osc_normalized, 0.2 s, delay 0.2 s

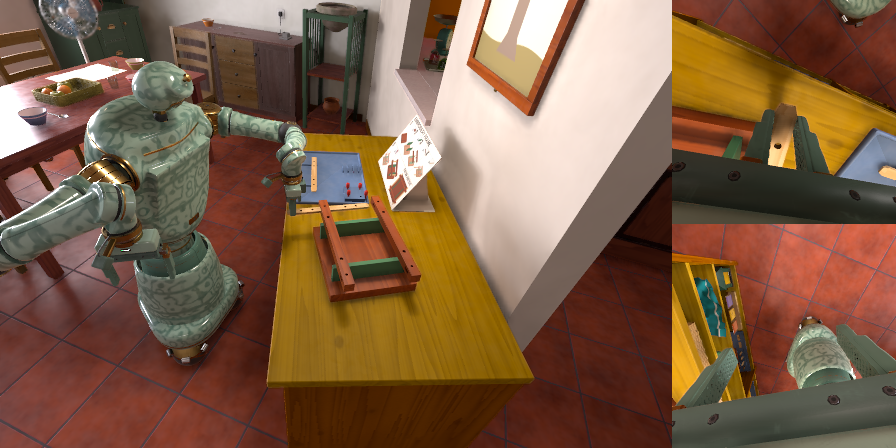R 387 -425 230, 0 0 -100, -86 -51 0, 110. L 538 66 121, 0 0 -100, -51 86 1, 23. Base. Camera 937 -794 851, -20 74 -64, 95 31 6

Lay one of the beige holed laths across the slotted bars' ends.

[0.000, 0.000, 0.000, 0.000, 0.000, 0.000, -1.00, 0.000, 0.000, 0.000, 0.000, 0.000, 0.000, 1.00, 0.000, 0.000, 0.000]
